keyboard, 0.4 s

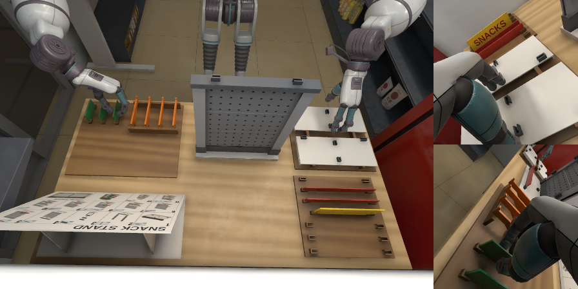R -346 724 518, 3 96 -27, 100 -3 0, 16, tips 21 40 153, 29 76 154, 6 76 155. L 470 706 513, 0 100 -2, 2 2 100, 119, tips 21 12 152, 30 -128 154, 6 -128 154. Base. Camera 1639, 4 89 46, 100 -4 0

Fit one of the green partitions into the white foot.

R> x14 thumb 0 8 1 index 0 -8 1 middle 1 -8 0
